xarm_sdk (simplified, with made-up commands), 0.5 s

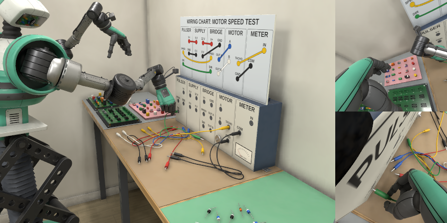R 657 -208 63, 33 25 -91, -27 -90 -35, 3, tips 14 35 124, 16 60 125, 7 45 63, -10 43 56, -22 42 51. L 488 -39 353, 0 0 -100, -100 0 0, 96, tips 15 12 123, 21 -106 124, 4 -106 125, -13 -107 122, -28 -104 102. Base. Camera -321 -1164 510, 67 67 -31, 70 -71 -1
right.set_servo_cartesian([657.1, -207.9, 62.6, -159.2, -13.5, -21.6])
right.set_gripper_position(22)
right.move_thumb(14.2, 35.0, 123.9)
right.move_index(16.4, 60.4, 125.3)
right.move_middle(6.9, 44.7, 62.7)
right.move_ring(-10.1, 42.8, 55.9)
right.move_little(-21.9, 41.7, 51.3)
left.set_servo_cartesian([488.4, -39.2, 353.3, -179.9, -0.2, -90.0])
left.set_gripper_position(850)
left.move_thumb(15.1, 12.0, 123.1)
left.move_index(21.1, -105.7, 124.2)
left.move_middle(4.0, -106.2, 125.3)
left.move_ring(-12.5, -106.9, 121.6)
left.move_little(-28.1, -104.4, 102.2)
base.move(0.0, 0.0, 0.0)

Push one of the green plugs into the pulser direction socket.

right.set_servo_cartesian([655.1, -207.0, 62.1, -159.2, -13.5, -20.5])
right.set_gripper_position(24)
right.move_thumb(14.7, 34.5, 124.4)
right.move_index(16.4, 60.6, 124.8)
right.move_middle(6.5, 43.0, 72.0)
right.move_ring(-10.1, 41.2, 63.1)
right.move_little(-20.8, 39.5, 56.9)
left.set_servo_cartesian([488.6, -39.2, 353.2, -179.9, -0.2, -90.0])
